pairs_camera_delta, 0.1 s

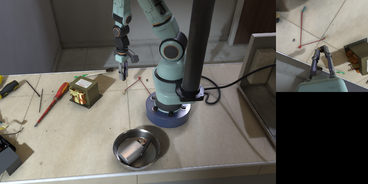R -59 -72 1024, 1 77 64, -62 51 -60, 14. Camera 676, -1 -77 -64

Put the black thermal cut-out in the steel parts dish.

position x=+0 y=+2 z=-12 rotation rx=-1.0 ry=+1.3 rz=-1.5 grip=-14
